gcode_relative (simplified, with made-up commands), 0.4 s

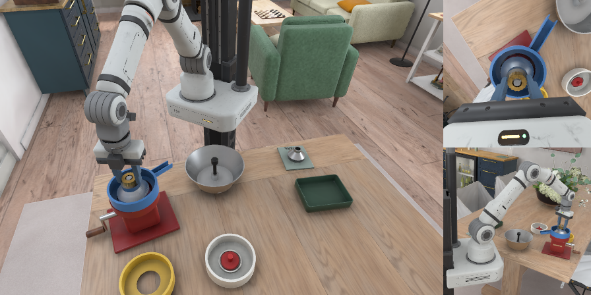R 642 143 202, 0 0 -100, -42 91 0, 40. Base. Camera 972 600 756, -67 -35 -66, -47 88 0

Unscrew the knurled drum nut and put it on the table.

G91 G1 X0.8 Y0.5 Z0.2 A0.3 B0.1 C20.0 S0.8
